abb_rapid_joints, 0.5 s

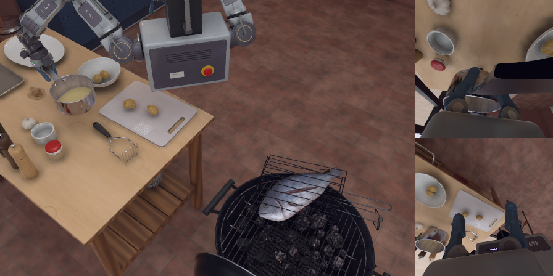R joints 147 -10 72 82 69 -59 4, 308 46 1103, 0 0 -100, 0 -100 0, 72. L joints 152 25 -69 106 -17 -52 -20, 152 530 960, -18 -15 -97, 65 -76 0, 17. Torso joints 451. Base. Camera -1090 152 1908, 63 -14 -76, -21 -98 0
T_ROB_R: MoveAbsJ [146.8,-9.7,72.3,81.7,69.5,-59.3,3.5], vmax, fine, tool0;
T_ROB_R: g_MoveTo 72.0;
T_ROB_L: MoveAbsJ [152.2,25.5,-69.2,105.9,-16.7,-51.6,-19.6], vmax, fine, tool0;
T_ROB_L: g_MoveTo 17.4;
Set_torso [451.0];
Set_base [0.0,0.0,0.0];

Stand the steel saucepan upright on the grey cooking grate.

T_ROB_R: MoveAbsJ [146.8,-9.8,72.3,81.7,69.4,-59.2,3.7], vmax, fine, tool0;
T_ROB_L: MoveAbsJ [151.9,24.6,-70.1,107.3,-16.7,-53.4,-20.3], vmax, fine, tool0;
T_ROB_L: g_MoveTo 0.0;
